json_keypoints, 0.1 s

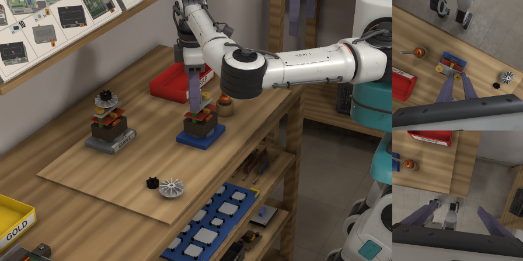R 355 -153 205, 0 0 -100, 0 -100 0, 128. L 486 263 126, 0 0 -100, -53 85 0, 26. Base. Camera -198 1517 955, 40 -74 -54, -89 -46 -3
{"right": {"points": [355.2, -152.9, 324.7, 355.2, -78.9, 204.7, 355.1, -226.9, 204.7]}, "left": {"points": [486.2, 263.3, 246.4, 474.2, 282.6, 126.3, 498.5, 244.0, 126.4]}, "base": [0.0, 0.0, 0.000]}

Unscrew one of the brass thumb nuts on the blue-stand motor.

{"right": {"points": [355.1, -153.1, 324.7, 355.2, -79.1, 204.7, 355.0, -227.1, 204.7]}, "left": {"points": [486.4, 263.4, 246.4, 484.6, 286.1, 126.4, 488.3, 240.7, 126.4]}, "base": [-0.2, 0.0, 0.000]}
